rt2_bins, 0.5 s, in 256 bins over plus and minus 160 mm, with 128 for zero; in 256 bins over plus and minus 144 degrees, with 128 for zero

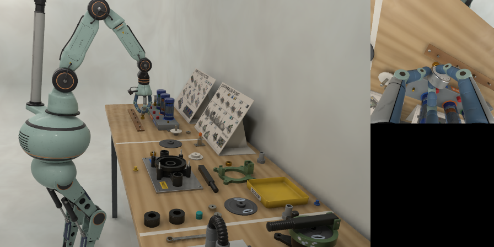R 334 -169 108, 0 0 -100, 49 87 0, 15, tips 0 -12 144, 15 8 145, -15 7 145. Base. Camera -839 -1660 641, 68 67 -30, 71 -70 5

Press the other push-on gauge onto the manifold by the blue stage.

0 196 80 151 128 128 128 255 128 131 126 125 126 126 131 127 125 128 128 128
